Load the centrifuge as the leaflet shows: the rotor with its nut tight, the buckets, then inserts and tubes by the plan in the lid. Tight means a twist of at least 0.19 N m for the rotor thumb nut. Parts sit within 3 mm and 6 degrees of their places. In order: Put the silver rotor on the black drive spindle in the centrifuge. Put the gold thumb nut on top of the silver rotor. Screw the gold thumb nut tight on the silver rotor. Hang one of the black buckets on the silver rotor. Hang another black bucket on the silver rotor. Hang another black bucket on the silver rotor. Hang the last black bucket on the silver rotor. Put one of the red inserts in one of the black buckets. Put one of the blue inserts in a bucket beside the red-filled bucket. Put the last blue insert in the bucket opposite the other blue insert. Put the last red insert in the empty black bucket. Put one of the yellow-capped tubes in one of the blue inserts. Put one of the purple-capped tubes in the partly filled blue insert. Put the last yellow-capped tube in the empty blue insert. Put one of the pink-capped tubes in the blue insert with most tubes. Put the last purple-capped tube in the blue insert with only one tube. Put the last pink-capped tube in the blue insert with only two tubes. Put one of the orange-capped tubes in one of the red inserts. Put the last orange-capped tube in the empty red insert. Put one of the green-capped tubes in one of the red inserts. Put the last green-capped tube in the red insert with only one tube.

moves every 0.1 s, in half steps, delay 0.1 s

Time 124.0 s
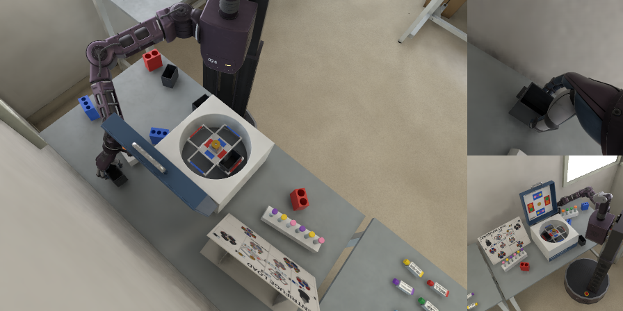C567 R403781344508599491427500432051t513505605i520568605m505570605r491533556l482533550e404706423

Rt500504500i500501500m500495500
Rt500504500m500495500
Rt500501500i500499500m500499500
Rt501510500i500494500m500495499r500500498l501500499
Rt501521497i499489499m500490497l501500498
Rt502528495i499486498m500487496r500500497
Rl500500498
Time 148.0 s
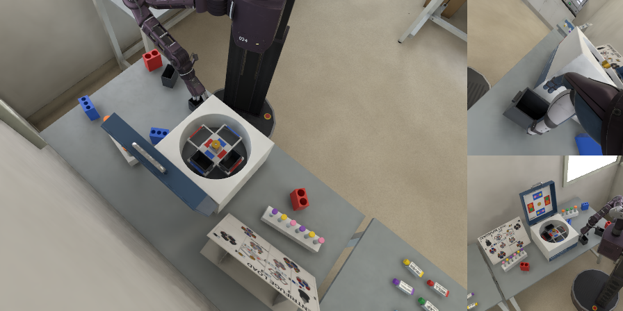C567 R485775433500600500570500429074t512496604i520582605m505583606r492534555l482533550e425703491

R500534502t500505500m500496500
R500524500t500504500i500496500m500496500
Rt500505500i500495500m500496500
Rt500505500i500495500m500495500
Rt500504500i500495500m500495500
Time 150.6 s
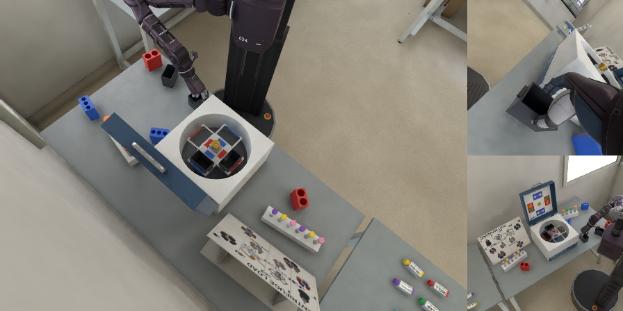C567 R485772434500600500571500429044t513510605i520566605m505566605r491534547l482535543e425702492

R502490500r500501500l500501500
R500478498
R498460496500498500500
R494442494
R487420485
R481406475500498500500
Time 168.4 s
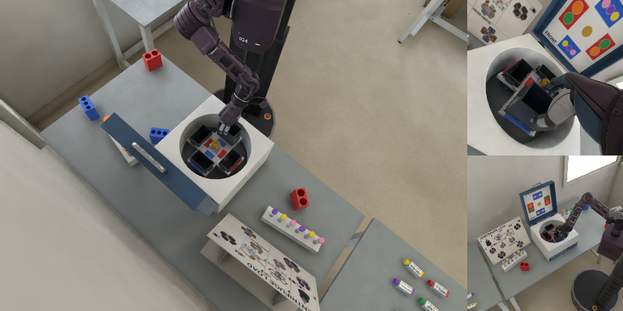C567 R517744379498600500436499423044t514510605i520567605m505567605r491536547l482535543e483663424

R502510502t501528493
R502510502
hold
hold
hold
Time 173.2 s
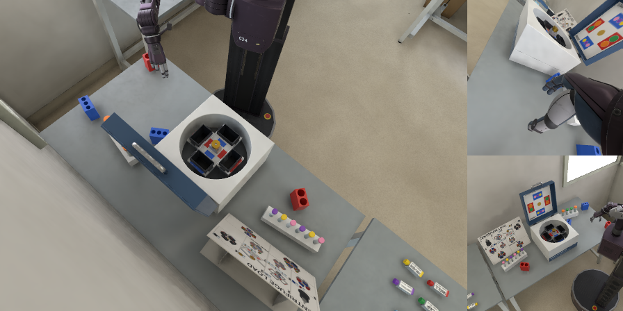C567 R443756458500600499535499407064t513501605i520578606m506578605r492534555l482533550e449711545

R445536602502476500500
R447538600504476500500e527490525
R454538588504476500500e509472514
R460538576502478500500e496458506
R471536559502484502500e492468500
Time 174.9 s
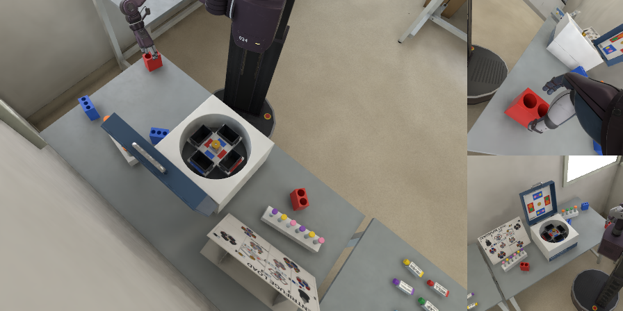C567 R426772490500600500559500419064t513501605i520578606m506578605r492534555l482533550e454706551

hold
R502514498t500505500i500496500m500495500
R504528498502498500500
R504530498i500496500m500495500
R502518496t500504500i500496500m500495500
R502508498t500504500i500496500m500495500
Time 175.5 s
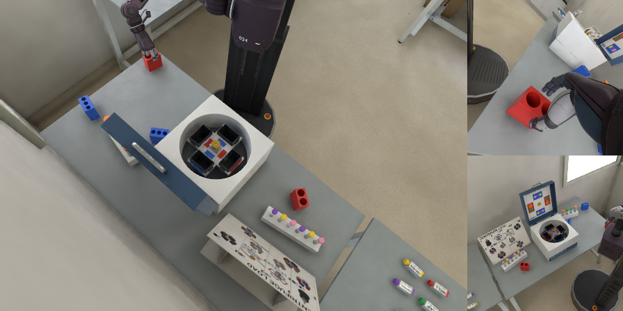C567 R426777490500600500560500420055t513505605i520574606m506573605r492534555l482533550e453708550

Rt500504500i500496500m500495500
Rt500504500i500496500m500495500
Rt500504500i500496500m500495500
Rt500504500i500495500m500494500
Rt500504500i500495500m500494500
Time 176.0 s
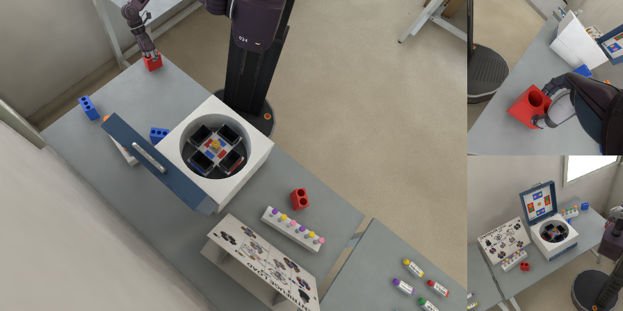C567 R426778490500600500560500420042t513511605i520567606m506565606r492534555l482533550e453708550

Rt500499500i500495500m500499500
R502500498i500494500
Rt500504500i500498500m500496499
Rt500515498i500495499m499492498r500500498l500500499
Rt501524496i499492498m499489497l501500498
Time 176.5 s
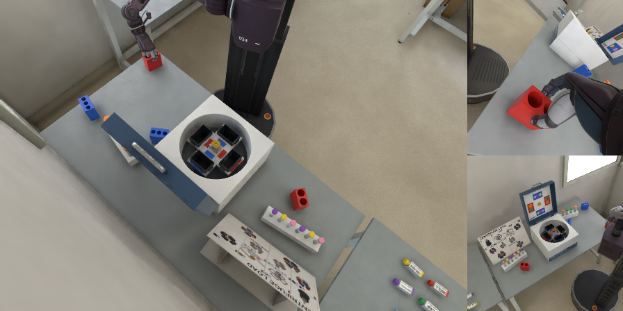C567 R427778490500600500560500420038t513511605i520562606m505562606r492534554l482533549e453708550

Rt502525494i499490497m499489496r500500497
R502496498t502525494i499489497m500487496l501501498
R502490498i499488498r500500498l501500498
R502478498i499488498r500500498l500500498
R500470498r500500498l500500498
R500466498
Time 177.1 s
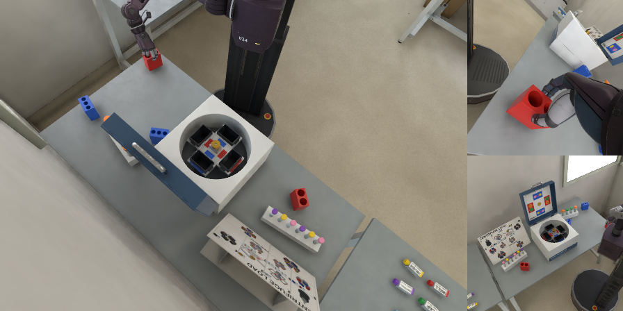C567 R427775490500600500560500420037t513513604i520562606m506562606r492533551l482533546e453707551

R500466496r500500498l500500498
R502472496
R502480498
Rr500501499l500501499
hold
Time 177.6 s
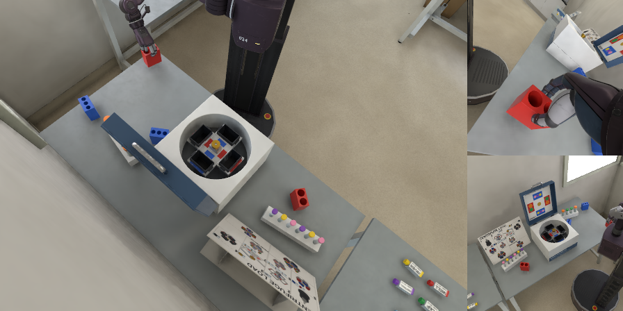C567 R427769490500600500560500420037t513513604i520562606m506562606r492533549l482533544e454705552

hold
R502490496
R502478496r500501499l500501499e498486500
R504458494e498468502
R506442490e494450500
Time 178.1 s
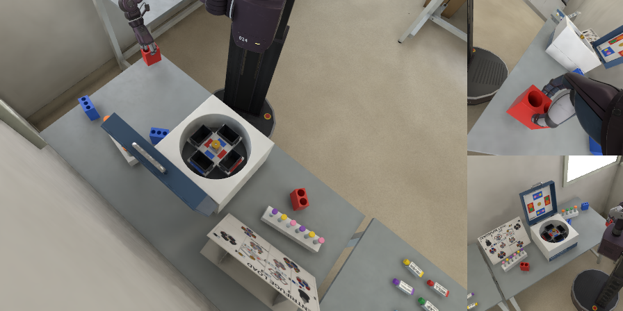C567 R427765490500600500560500420037t513513604i520562606m506562606r492535548l482535543e454702552

R513422477
R522410461500498498500r499501499
R533406441500496498500
R539414428500496500500
R546426414500496500500
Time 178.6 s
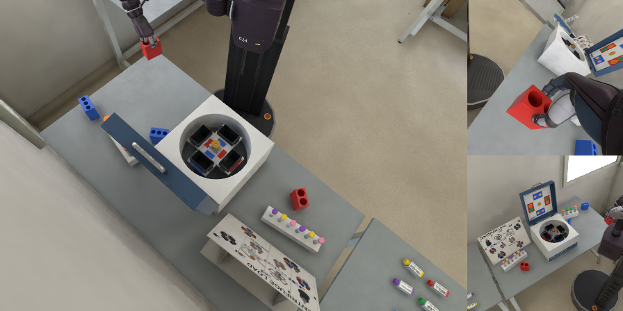C567 R432745480500600501562501421037t513513604i520562606m506562606r491536547l482535543e452693550

R550438408500494500500e458498462
R555448402
R557456399500494500500
R559464397500494498500
R559468393498494500500
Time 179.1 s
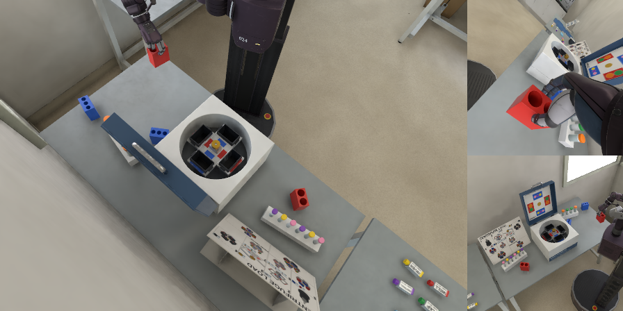C567 R445732457500600501565501424037t513513604i520562606m506562606r491536547l481535543e439692536

R561472393498494500500
R561478393500494500500
R561482393500494500500
R559484393498494500500
R561484393498494500500
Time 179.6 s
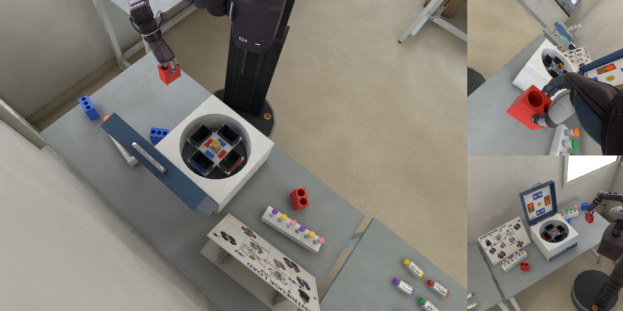C567 R459727431499600501569501428037t513513604i520562606m506562606r491536547l481535543e426695508

R561486393498494500500
R561490395500494500500
R561492393498494500500e506496372
R561494393498494500500e516490377
R559496393498494502500
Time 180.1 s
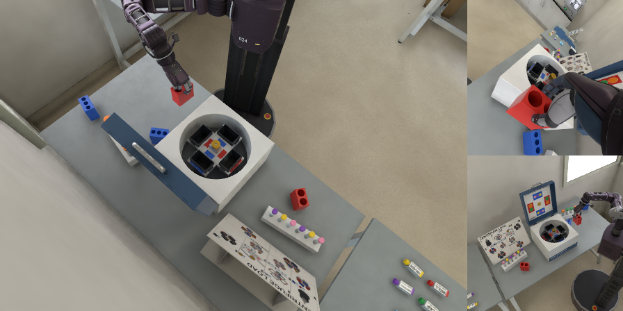C567 R474725405500600501573501432037t513513604i520562606m506562606r491536547l481535543e426696475

R559500395500494502500
R557504399
R552512408498496500500
R544520422498496500500
R531528443498496500500
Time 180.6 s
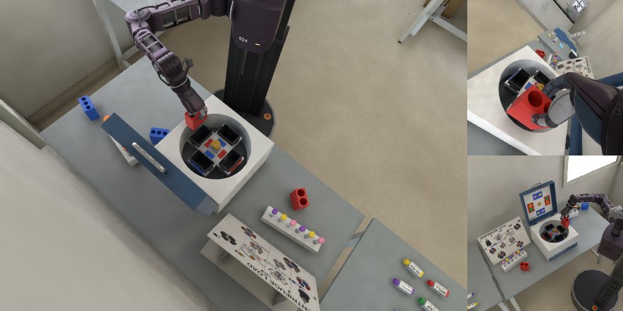C567 R488727381500600502576501435037t513513604i520562606m506562606r491536547l481535543e437697450

R520534461
R509530480
R504520492498500502500
R502510500
hold
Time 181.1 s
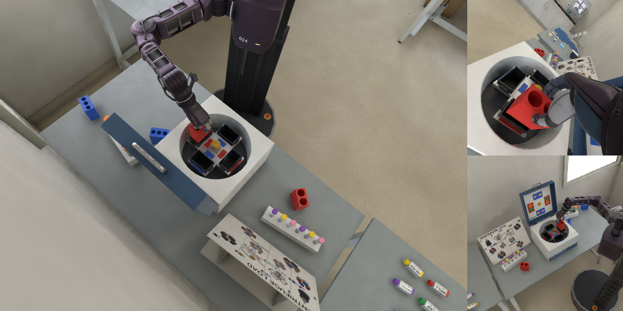C567 R490733375500600501577501436037t513513604i520562606m506562606r491536547l481535543e440700445

R502500502
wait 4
R504498504
hold
hold
R502498502
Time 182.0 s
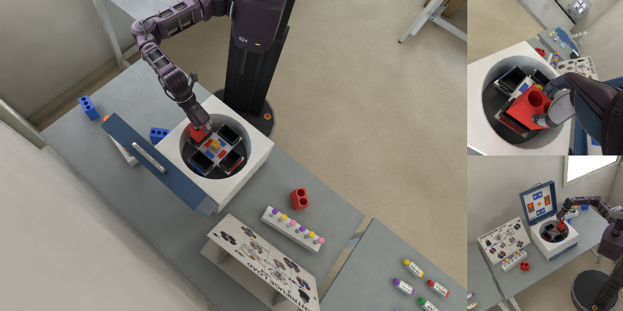C567 R490733376499600501577501436037t513513604i520562606m506562606r491536547l481535543e440700446

Rt503524494
hold
R502498502
R500500504498498500500
R500504506
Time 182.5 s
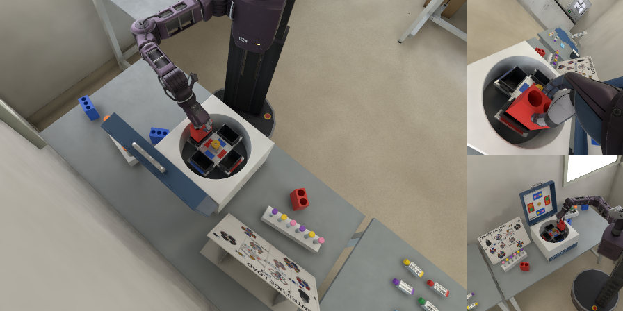C567 R490733376499600501577501436037t514513604i520562606m506562606r491536547l481535543e439701446

R502506504498498498500
R502510502
R504514500e498502504
R502518502t500524495i498487497
R504522502
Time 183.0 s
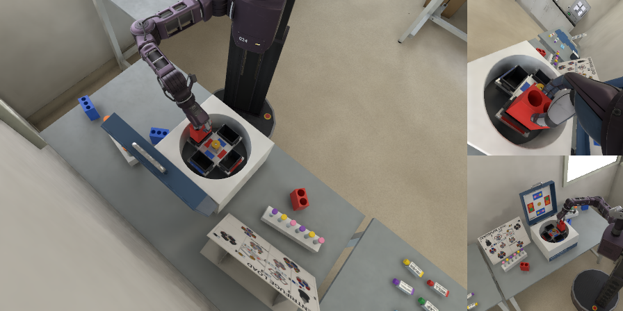C567 R490736376500600500577500437037t514513604i520562606m506562606r491536547l481535543e439702447

R502536502
R502550500500502502500
R502558500
R504556502
R504542502
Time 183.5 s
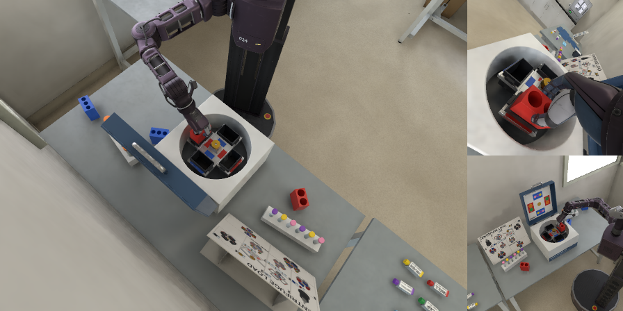C567 R490747376500600500577500436037t513512605i519562605m506562606r491536547l481535543e439708448

R504528502
R502516500
R502508500
hold
R502500502
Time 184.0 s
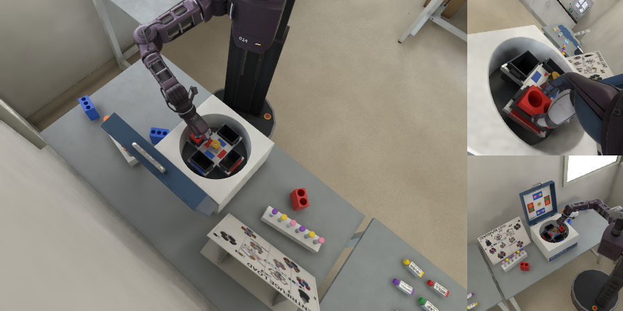C567 R490753376500600500577500436037t513512605i519562605m506562606r491536547l481535543e439710448

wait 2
Rt501513498i500494499m500493498
Rt500499500i500499500m500499500
R504496502t500498500i500502500m500502500
R502494502t500496500i500504500m500504500
R502490500t500492500i500511500m500512500r500500501l500500501
R502484500t500488500i500514500m500515500r500498505l501497503
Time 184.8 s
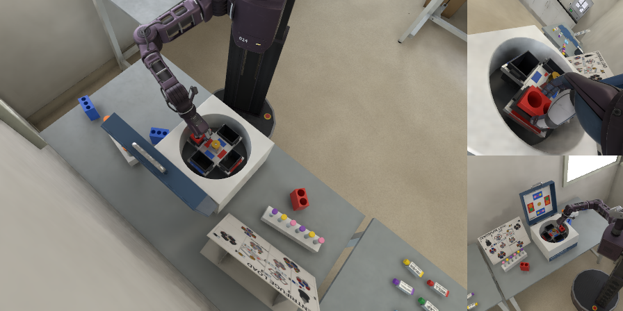C567 R490752377500600500577500436047t513507605i520567606m506567606r491536547l481535543e439710448

R500472502500502500500t500493500m500511500r500499504l500499503
R492462506500506500500m500505499r501498504l501499505
R469460513500514500500t500501500r500500504
R449466520500522500500r500500504l501499503e470476543
R425476526500530500500e463476558
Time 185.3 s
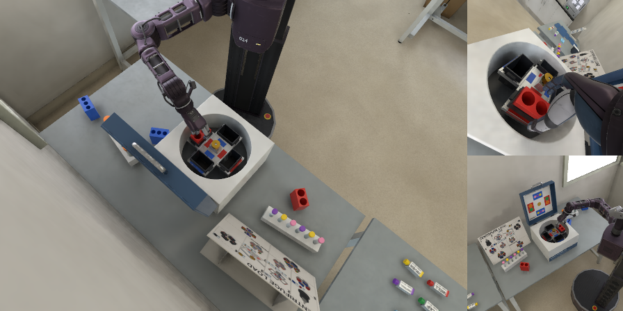C567 R484745378500600500571500430065t513500605i520578606m506578605r492534554l482533549e436706452

R412484532500536500500l500500501
R402490533500540500500r500500501l500500501
R400496533500542500500
R402504535500542500500
R400508535500542500500
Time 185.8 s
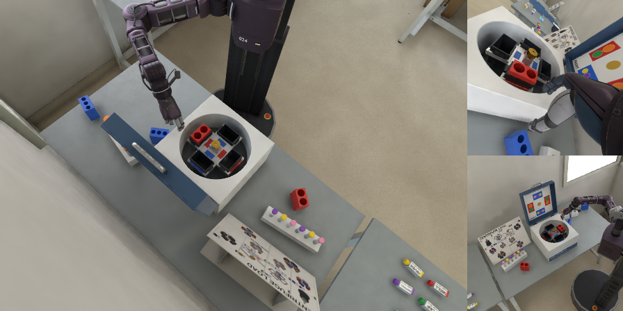C567 R461743386500600500544499410065t513500605i520578606m506578605r492534555l482533550e428703469

R402512535500542500500
R400514533500544500500
R402516533502544502500
R402518533502542502500
R404520534500542502500
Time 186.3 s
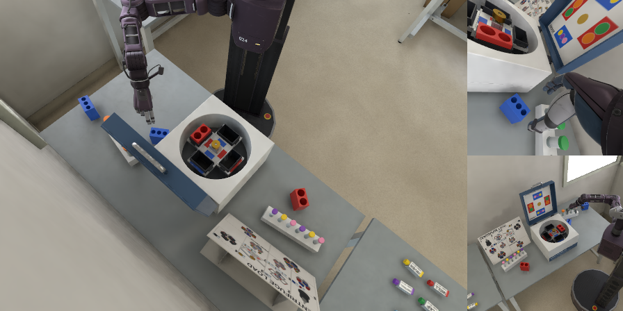C567 R436747394500600500510500400065t513500605i520578606m506578605r492534556l482533550e425703483

R402522535500542500500
R404524536500542500500e498494536
R406524534500542502500e499494528
R406526532500542502500e499496520
R406528532500542502500
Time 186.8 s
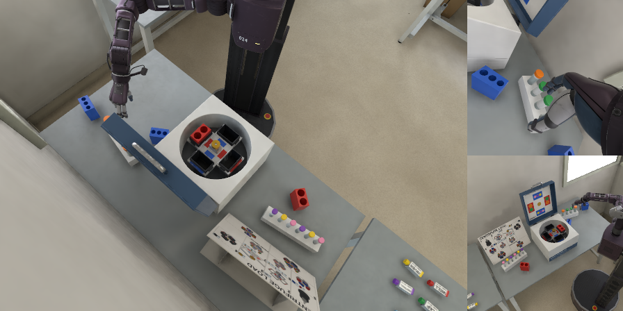C567 R412753402500600500474500403065t513500605i520578606m506578605r492534556l482533550e425702491

R404528534500544500500
R404530534500544500500
R404530534500544502500
R406530532500542502500
R406532532500542502500
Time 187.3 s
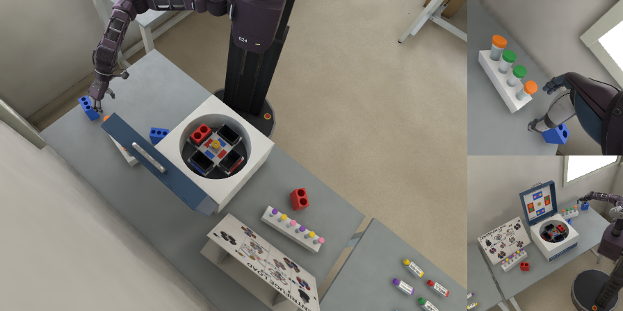C567 R389760410501600500442500419065t513500605i520578606m506578605r492534556l482533550e425704492

R408532532500542502500
R416534530502538502500
R427532525502534502500
R443530519500526500500
R457528514500520500500
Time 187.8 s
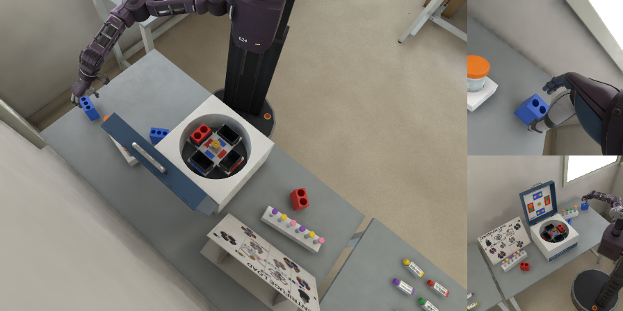C567 R369768417501600500420501440065t513500605i520578606m506578605r492534556l482533550e426708484

R474522509500514502500
R488518505
R498508502
R500502502
hold
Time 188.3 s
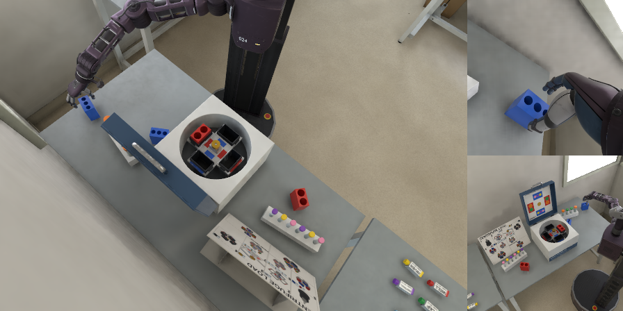C567 R365772418500600500417500445065t513500605i520578606m506578605r492534556l482533550e427710481

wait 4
R504498498
hold
hold
hold
R504512502t500504500i500496500m500495500
R502526504
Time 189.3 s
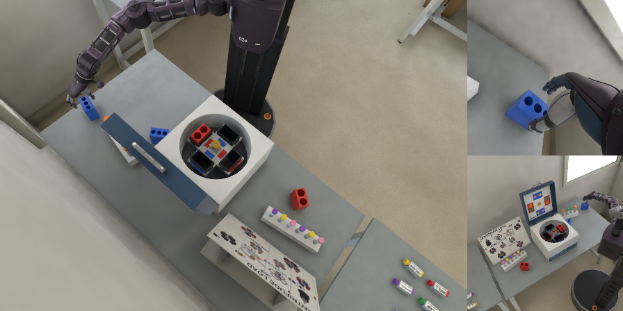C567 R365772418500600500417500445065t513501605i520578606m506578605r492534556l482533550e427711481

R502528504i500496500m500495500
R502518502t500503500i500496500m500495500
Rt500503500i500496500m500495500
R504502502t500503500i500496500m500495500
Rt500503500i500496500m500495500
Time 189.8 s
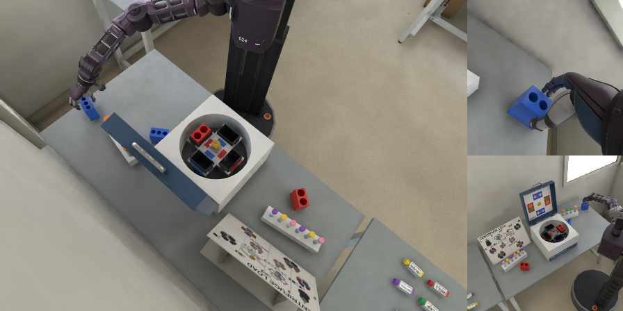C567 R365777419500600500417500445052t513506605i520571605m506569605r492534556l482533550e427713479

Rt500503500i500495500m500495500
Rt500504500i500495500m500495500
Ri500495500m500495500
Rt500504500i500495500m499500500
Rt500504500i500495500
